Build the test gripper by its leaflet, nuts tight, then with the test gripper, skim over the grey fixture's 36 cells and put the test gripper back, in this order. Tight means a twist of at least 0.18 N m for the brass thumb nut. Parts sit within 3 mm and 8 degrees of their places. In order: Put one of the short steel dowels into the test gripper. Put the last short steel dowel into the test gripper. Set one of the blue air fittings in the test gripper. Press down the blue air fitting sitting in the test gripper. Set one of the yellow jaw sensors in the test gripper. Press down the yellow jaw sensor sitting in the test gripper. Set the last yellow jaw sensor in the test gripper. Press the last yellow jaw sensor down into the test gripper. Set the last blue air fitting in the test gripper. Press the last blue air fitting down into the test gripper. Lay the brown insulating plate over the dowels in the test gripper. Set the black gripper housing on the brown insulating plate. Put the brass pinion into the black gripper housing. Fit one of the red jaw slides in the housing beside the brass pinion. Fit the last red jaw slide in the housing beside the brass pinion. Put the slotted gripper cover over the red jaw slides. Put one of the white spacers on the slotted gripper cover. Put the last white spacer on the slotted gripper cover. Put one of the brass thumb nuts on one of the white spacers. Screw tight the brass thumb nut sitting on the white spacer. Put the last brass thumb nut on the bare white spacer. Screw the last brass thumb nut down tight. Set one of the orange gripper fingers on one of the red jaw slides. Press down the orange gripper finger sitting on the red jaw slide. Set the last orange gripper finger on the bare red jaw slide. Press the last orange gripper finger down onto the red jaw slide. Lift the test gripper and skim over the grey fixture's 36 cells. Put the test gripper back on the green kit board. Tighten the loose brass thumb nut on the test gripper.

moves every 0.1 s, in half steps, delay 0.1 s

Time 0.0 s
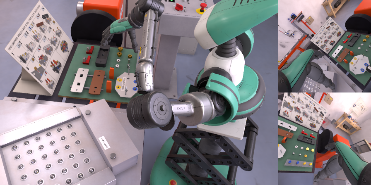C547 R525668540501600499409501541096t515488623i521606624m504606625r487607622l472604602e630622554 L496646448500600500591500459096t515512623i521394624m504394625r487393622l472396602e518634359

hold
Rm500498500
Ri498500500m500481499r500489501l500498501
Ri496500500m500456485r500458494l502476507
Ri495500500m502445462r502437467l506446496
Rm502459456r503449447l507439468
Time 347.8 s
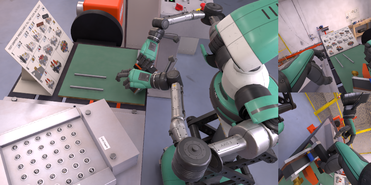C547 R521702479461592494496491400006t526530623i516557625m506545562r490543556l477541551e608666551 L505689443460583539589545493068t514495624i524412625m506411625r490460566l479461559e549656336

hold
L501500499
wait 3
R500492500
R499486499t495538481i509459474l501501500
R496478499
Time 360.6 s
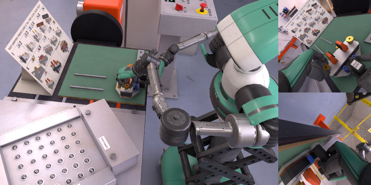C547 R520718477404516476529539413006t525530623i516556625m506546561r490543556l478542551e632679543 L503715464500600499588500452016t518472624i524441625m506440625r490459557l479460552e542664367

hold
Lt498473490r499499499l500499499
hold
hold
L501500499499494501500t498486496i499508497m500506497
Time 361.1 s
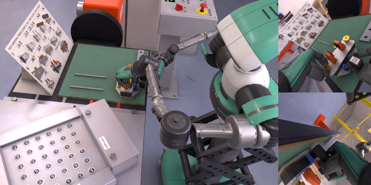C547 R520718477404516476529539413006t525530623i516556625m506546561r490543556l478542551e632679543 L503715464500600500586500449016t517472624i524441625m506440625r490458556l478458551e542665366

L503500497499486501500t501500500i500501500m500501500r501500500l500501501
Lt500501500i500499500m500499500
L501500499500494500500t500502500i499499500m500499500
L501502499500484500500t500502499i499499499m500499499
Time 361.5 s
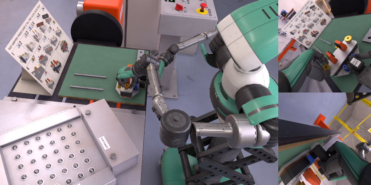C547 R520718477404516476529539413006t525530623i516556625m506546561r490543556l478542551e632679543 L503715463499600500590500455020t518473624i524438626m506438626r491458556l478459551e542665367

L501502499500468500500t500503500i500498500m500498500
L500500500499448499500t499506500i500490499m500492499r500502503l501501502e501492541
L497498500499434499500t498503500i500490499m500491499r499502506l501501505
L499498501500426500500t498501500m500494499r499501505
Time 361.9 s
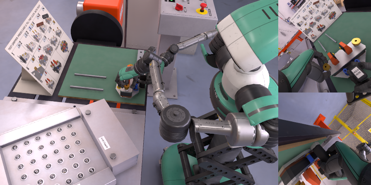C547 R520718477404516476529539413006t525530623i516556625m506546561r490543556l478542551e632680543 L503715463500600499599500489032t517478624i524430625m506431625r491459559l478460553e542664375

L499498501500426500500t498496500i500503500m500503500r499500507l501501506
L500498500499440501500t499495501i500503501m500504501r500500505
L500500500497458500500t500495501i500503501m500504501l500500503
L500500500499478499500t500496500i500505500m500505500e507494527
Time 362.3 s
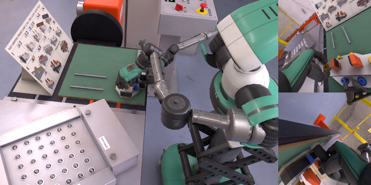C547 R520718477404516476529539413006t525530623i516556625m506546561r490543556l478542551e632680543 L503715463500600500594500533027t515474625i524431626m506432626r490460566l479461559e544665387

L500498500500492500500t500499500i500506500m500505500
Li500506500m500506500
L500500500500502500500i500506500m500505500
L500500500500518500500i500506500m500501500
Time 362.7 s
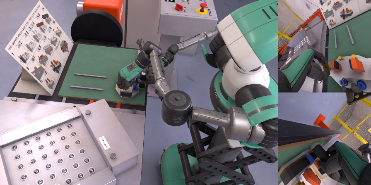C547 R519718477404516476529539413006t525530623i516556625m506546561r490543556l478542551e632679543 L503715463500600500593500536021t515474625i524438626m506438626r490459566l478461560e545664388

L500500500500536500500t500497499i500502499m500502499
L500500500500556500500t501487497i499505498m500506497r500500499l500500499
L500500500500572500500t501477493i498510496m499511495r500500497l501500497
L503500500501580501500t502474491i497513495m499512495e489496426
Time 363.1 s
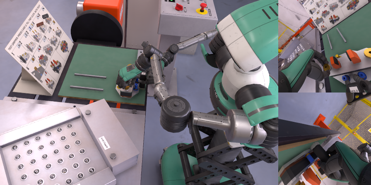C547 R519718477404516476529539413006t525530623i516556625m506546561r490543556l478542551e632679543 L503715463500600499600500498017t517472624i524438626m506440625r490459565l478461559e542664378

L503500500503580500500t500479493i498512496m500508497r500500497l501499497
L501500501501566499500t498478492i497513495m500509496r500500497l501500498
L501500501500546500500t496478492i497515495l500500498
L503500503500526500500t496475490i497516494m500510495r500500497l500500498
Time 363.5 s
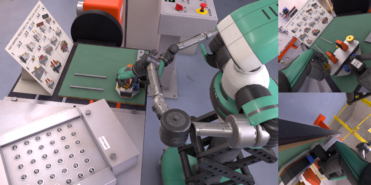C547 R519718477404516476529539413006t525530623i516555625m506546561r490543556l478542551e632680542 L503715463499600499588500452015t520470624i524438626m505441625r490460561l479460555e542665367

Lt495474490i497517494m501511495l500500498
Lr500499497l500499498
Lt494474490l500499498
hold
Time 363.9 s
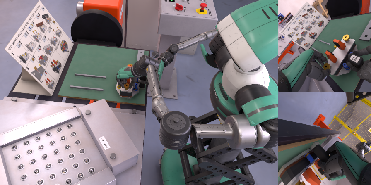C547 R519718477404516476529539413006t525530623i516556625m506546561r490543556l478542551e632680543 L503715463499600499586500449015t520470624i524437626m506441625r490459558l479460553e542665366

Lr500499498l500499498
hold
Lt493474490l500499499
L503500503501498499500t495480493i498513495m500508496r500499500
L503500503501492499500t498493498i500505499m500503499r500500501
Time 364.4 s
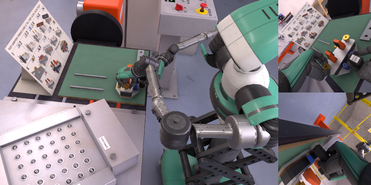C547 R519718477404516476529539413006t525530623i516556625m506546561r490543556l478542551e632680543 L503715463499600499586501449016t518470624i524437626m506441625r490458556l478458551e542665366

L501500501501486499500t501500500i500499500m500499500l500501501
L501500501t501501500i500498500m500499500
L501500501500492500500t501502500i499498500m500498500
L501500501499478499500t501502500i499498500m500498500e500490517
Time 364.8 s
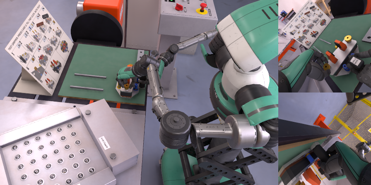C547 R519718477404516476529539413006t525530623i516556625m506546561r490543556l478542551e632680543 L503715463499600500589501454020t519472624i524435626m505439625r490458557l478459552e542665367

L500500500499456499500t500505500i499495500m500493500r500501501l501500501
L499500501499430499500t498505500i500494500m501491500r500501504
L497500500500412500500t496496500i501506499m501499500r500501509l501502508
L497498500499420501500i501507499m501500500
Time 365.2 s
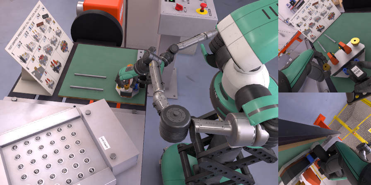C547 R519718477404516476529539413006t525530623i516556625m506546561r490543556l478542551e632679543 L503715464501600500600499490031t518476624i523430626m506431625r491459560l479459553e542665377

L499498499497440500500m501500500e511496557
Re497496503 L500498497497468500500t499500500i500505500m500498500
L497498497499488501500t500499500i499500500m500501500
Lt501490498i499504499m500506499r500500498l500500499
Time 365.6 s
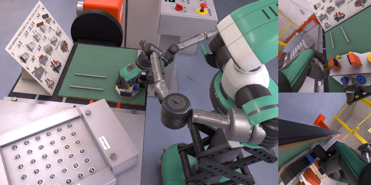C547 R519718477404516476529539413006t525530623i516556625m506546561r490543556l478542551e632680543 L503715463501600499597500525022t515472625i524438626m506431625r490459566l479461560e544664385

L500500500500502500500t502483495i498506497m500509497r500500497l501500497
L500500500500514500500t501486496i499505498m500506498
L499500499500530500500t502485495i499507498m499505498r500500497l501500497
L500500497500550500500t502483495i499509498m499506498r500500497l500500497
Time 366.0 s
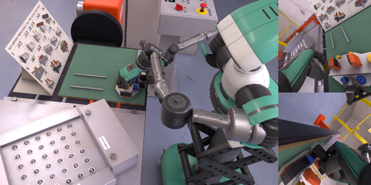C547 R519718477404516476529539413006t525530623i516556625m506546561r490543556l478542551e632680543 L503715464501600499598500519018t516470624i524438625m507436624r491459563l479461557e543664382

L500500497501564501500t501480493i499510497m500507497
L499500499501570501500t499478492i498512496m500508497r499500497l500500498e492498435
Re497496503 L499500499500570500500t497476491i498513495m500508497l500499498
Re499494504 L500500500500560500500t495475490i497514495r500499497l500499498
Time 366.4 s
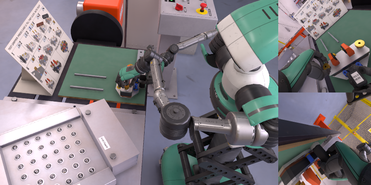C547 R519718477404516476529539413006t525530623i516556625m506546561r490543556l478542551e632680543 L503715463500600499596500473015t521468624i524438625m506438624r490460560l479461554e542664370

L500500500501544501500r500499497l500499498
L500500500501524501500t493476490
hold
Lt492476490i499516494r500499499l500499499
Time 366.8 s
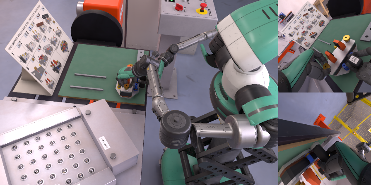C547 R519718477404516476528539413006t525530623i516556625m506546561r490543556l478542551e632679543 L503715463499600499586501449015t521468624i523437625m505438624r490459557l479460552e542664366

hold
hold
L500500500501494499500t495488496i499508498m500504499
L500498500501488499500t501500500i499500500m500501500r500501500
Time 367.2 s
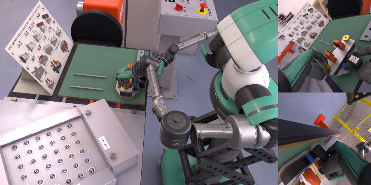C547 R519718477404516476528539413006t525530623i516556625m506546561r490543556l478542551e632679543 L503715463499600500587501450015t520468624i524437625m505438624r490458556l478459551e542665366

L500500500500490500500t500501500i499499500m500499500l500501501
L500500500499494499500t500501500i499498500m500498500
L500500500499480499500t500501500i499498500m500498500
L500500500500458500500t500502500i500497500m500497500
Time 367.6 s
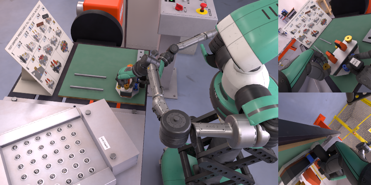C547 R519718477404516476528539413006t525530623i516556625m506546561r490543556l478542551e632679543 L503715463500600500591500457020t521470624i523435626m505436624r490459557l478460552e542665368

L499500501500432500500t497506500i500495500m500494500r500501502l501500502e504494555
L499500501499416499500t494499500i501504500m501501501r500501509l501501508
L499498501497424500500t494496500
L501498501499444501500t497496500
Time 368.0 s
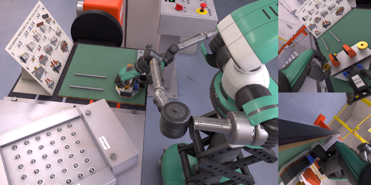C547 R519718477404516476529539413006t525530623i516556625m506546561r490543556l478542551e632679543 L503715463501600500600499507024t517473624i523434626m506433625r490460562l479461557e543664381

L500498500499468501500t499501500i500507500m500505500
Li500502500m500505500
Li500501499m500505500
L503500500500504500500t501493499i499506498m500502499
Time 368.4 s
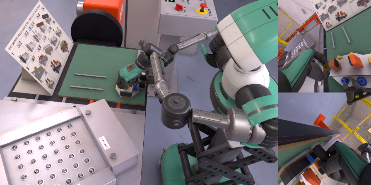C547 R519718477404516476529539413006t525530623i516556625m506546561r490543556l478542551e632679543 L503715463500600500596500527020t514474625i524438626m506438626r490460566l479461560e544665385

L503500500500516500500t502483496i498511497m500506497r500499498l500500498
L501500501500530500500t503476493i498515496m499509495r500500497l501500497e493492470
L500500500500550500500t502480494i498514496
L500500500500566500500t501479493i497515495r500500497l501499497
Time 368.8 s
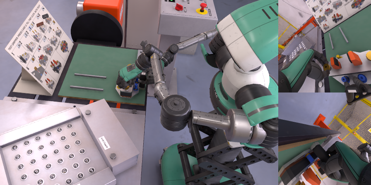C547 R519718477404516476529539413006t525530623i516556625m506546561r490543556l478542551e632679543 L503715463500600499599500511016t516471624i525439626m506440625r490460563l479461558e543664379

L501500499500570500500t500478493m500509496r500500497
L503500500501570499500t498476491i496516494m501510496l500500498e496500442
L503500503501558499500t496474490i496519493m501510495r500500497l500500498
Rt499539480i509462477 L503500503501542501500t494475490l500500498
